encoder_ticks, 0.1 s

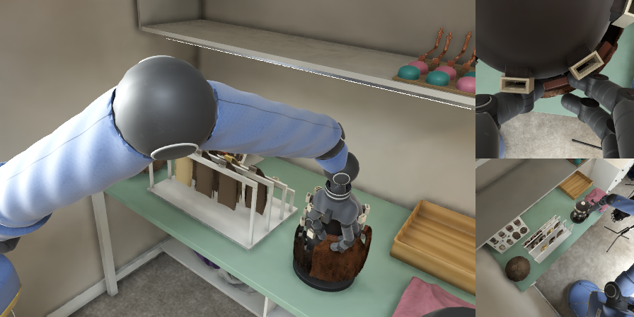R joints 27 134 -60 99 -41 30 -155, 327 -982 202, 26 -9 -96, -47 -88 -4, 21, tips 0 -23 177, 15 23 178, -15 19 177. Torso joints 507. Base. Camera -482 -799 850, 88 9 -47, 12 -99 5
2358,3570,1364,3177,1585,2391,283,21,0,-23,177,15,23,178,-15,19,177,507,0,0,2048

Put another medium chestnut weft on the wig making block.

2358,3569,1364,3178,1585,2391,283,6,0,-20,176,15,19,177,-15,19,177,507,0,0,2048
